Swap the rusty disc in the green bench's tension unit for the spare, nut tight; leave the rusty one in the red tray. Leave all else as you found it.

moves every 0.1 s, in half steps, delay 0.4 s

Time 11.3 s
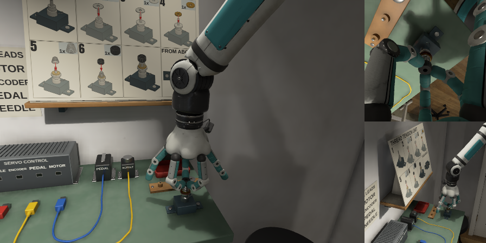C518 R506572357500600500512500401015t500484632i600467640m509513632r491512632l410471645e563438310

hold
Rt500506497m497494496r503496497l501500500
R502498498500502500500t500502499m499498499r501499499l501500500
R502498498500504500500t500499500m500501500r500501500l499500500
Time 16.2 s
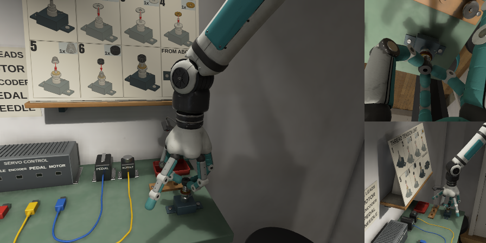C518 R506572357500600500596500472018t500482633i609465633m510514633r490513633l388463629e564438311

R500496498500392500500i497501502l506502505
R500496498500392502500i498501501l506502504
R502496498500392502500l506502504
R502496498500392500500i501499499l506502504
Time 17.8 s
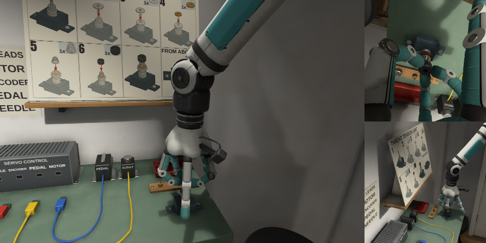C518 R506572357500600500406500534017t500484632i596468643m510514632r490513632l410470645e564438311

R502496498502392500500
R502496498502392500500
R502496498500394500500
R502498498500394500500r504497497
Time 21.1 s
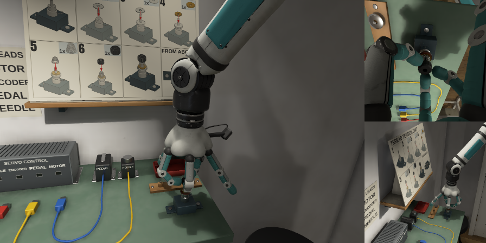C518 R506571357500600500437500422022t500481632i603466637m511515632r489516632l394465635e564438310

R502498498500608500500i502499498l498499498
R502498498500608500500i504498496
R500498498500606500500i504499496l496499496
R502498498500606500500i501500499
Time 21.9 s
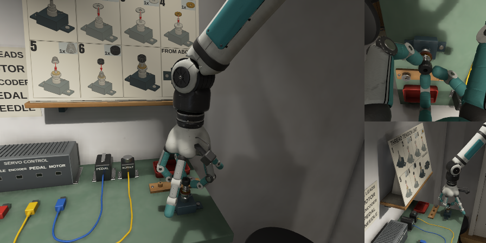C518 R506571357500600500424500565023t500480633i613464630m511515632r489516633l390464632e564438310

R502496498500606500500
R502496498500606500500
R502498498500608500500
R502498498500608500500
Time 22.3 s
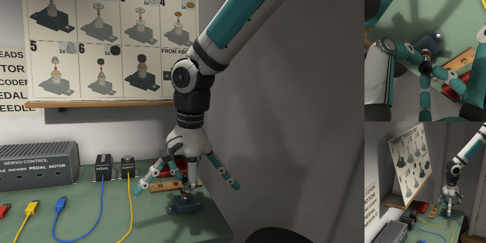C518 R506571357500600500494500600023t500480633i613463629m511515632r489516633l389465631e564438310

R502498498500608500500
R502498498500608500500
R502498498500606498500
R502498498500606498500
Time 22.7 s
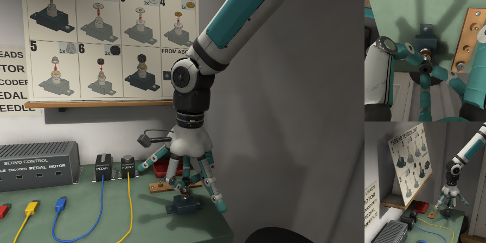C518 R506571357500600500568500574023t500480633i613463629m511515632r489516633l389465631e564438310

R500498498500608500500
R500498498502588500500
R502498498502544500500
R502498498500512500500
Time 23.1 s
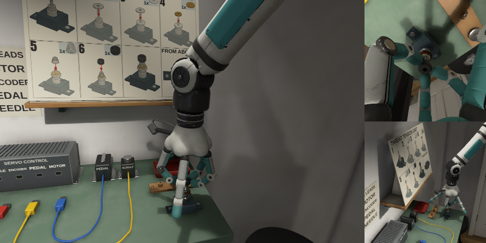C518 R506571357500600500600500503023t500480633i613463629m511515632r489516633l389465631e564438310

hold
hold
hold
hold
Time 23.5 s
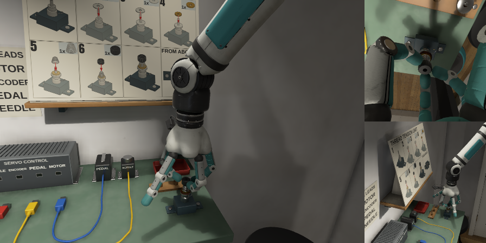C518 R506571357500600500589500455023t500480633i613463629m511515632r489516633l389465631e564438310

R501500496
hold
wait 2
Rt500503500m499498501r502497500l498499498
R502498498500496500500t500505500m498496501r503496500
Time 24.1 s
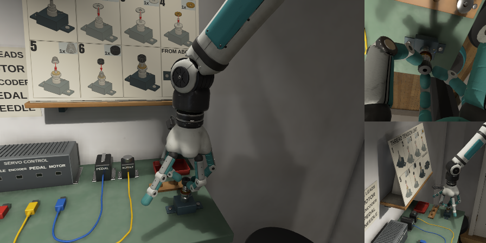C518 R506571357500600500589500454023t500480633i613463629m511515632r489516633l389465631e564438310

R502498498500484500500t500505500m497496500r503496500
R502498498500466500500t500501499m499499499r501499499
R502498498500436500500t500502497i499500501m498498497r502498497
R502498498500408502500t500505496i496501504m497496496r503496496l502500501
R502498498500396502500t500506496i493503506m497495496r504495496l505501504
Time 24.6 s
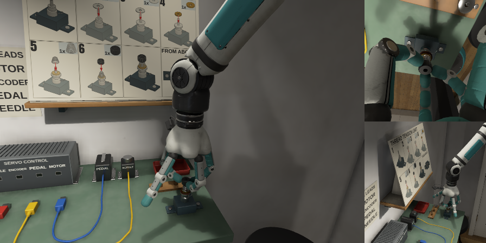C518 R506571357500600500590500457018t500483633i613463629m510514633r490514633l389464631e564438310

R502496498500394500500i493503506l507502506
R500496498500392500500i494502505l505502504
R500496498500392502500t500506496i494502505l503501502
R502496498500392502500i494502504l502501502
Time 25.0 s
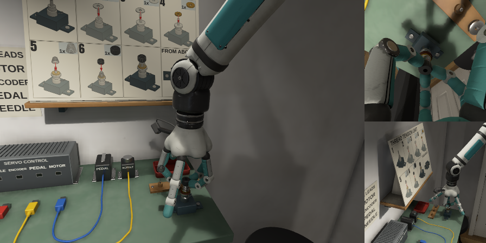C518 R506571357500600500600500509017t500483632i611464631m510513632r490513632l392465633e564438310

R502496498500392500500i494502504l503501502
R500496498500392500500
R500496498500394500500i495501503l501500500
R502496498500394502500
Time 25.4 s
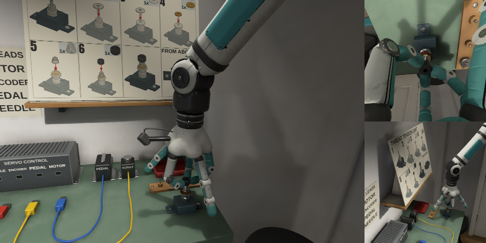C518 R506571357500600500563500577016t500484632i603467638m510513632r491513632l399467639e564438310

R502496498500392502500
R502496498500392500500i497501502
R500496498500392500500
R501496496500392500500
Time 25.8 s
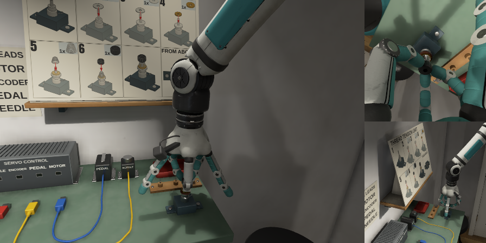C518 R506571357500600500489500599016t500484632i597468642m510513632r491513633l404469643e564438310

R503496496500392500500
R502496498500392500500i501500499
R502496498500394502500
R503496496500394502500
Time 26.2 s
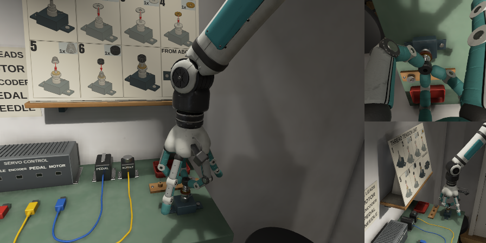C518 R506571357500600500421500561016t500484632i594469644m510513632r491513633l405469643e564438311

R503496496500392500500i498501501
R502498498500392500500
R502498498500392500500
R502496498502392500500
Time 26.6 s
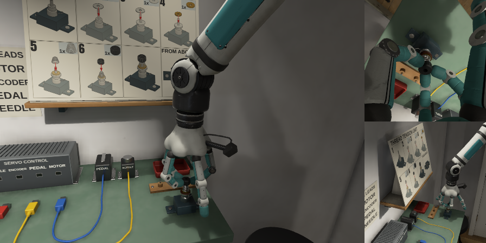C518 R506571357500600500401500486016t500484632i594470643m510513632r491513633l405469643e564438311

R502496498502392502500i498500501
R502496498500394502500
R502496498500394500500
R502496498500392500500
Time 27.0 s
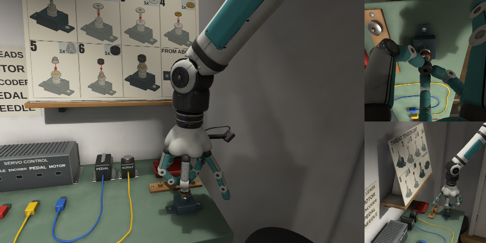C518 R506571357500600500442500419016t500484632i592470644m510513632r491513633l405469643e564438311

R502496498500392500500
R502496498500414500500
R502496498500454500500
hold
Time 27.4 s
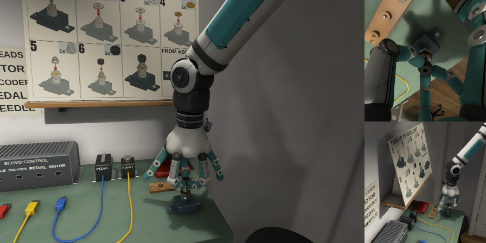C518 R506571357500600500518500402016t500484632i591470645m510513632r491513633l405469643e564438310

hold
hold
hold
Rt500503498m498497498r502497498l497499498
